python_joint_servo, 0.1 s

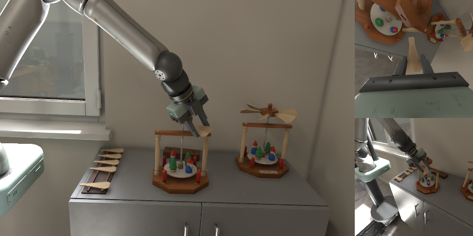R joints -29 27 -30 105 58 33 17, 636 105 224, 48 29 -83, 70 44 56, 35. Torso joints 524. Camera 522 -693 492, 5 96 -29, 100 -4 5
arm.servo_j([-0.500, 0.463, -0.527, 1.836, 1.018, 0.568, 0.296])
arm.gripper.move(0.035)
torso.move(0.524)

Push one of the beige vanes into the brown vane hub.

arm.servo_j([-0.533, 0.451, -0.525, 1.847, 1.024, 0.529, 0.336])
arm.gripper.move(0.000)
